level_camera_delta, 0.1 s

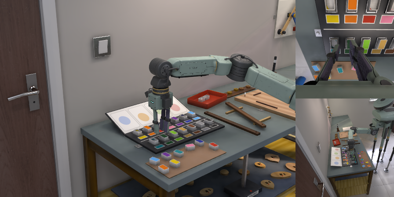R 47 629 1384, 0 100 0, 78 0 63, 27. Base. Camera 685, 0 34 94, 100 1 0

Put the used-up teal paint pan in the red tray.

R477506482500500501500 B500500500
